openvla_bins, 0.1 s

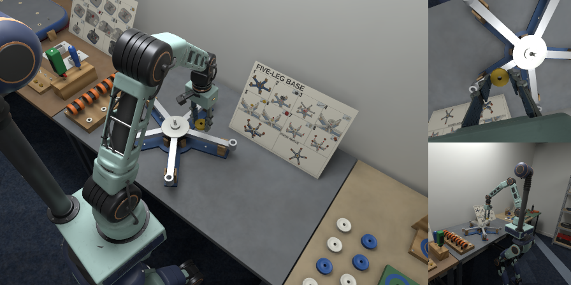R -47 -74 1198, -4 59 81, -79 -51 33, 46. Base. Camera 1091, 4 -59 -80

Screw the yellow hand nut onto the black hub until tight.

108 119 131 129 115 107 69 128 128 128
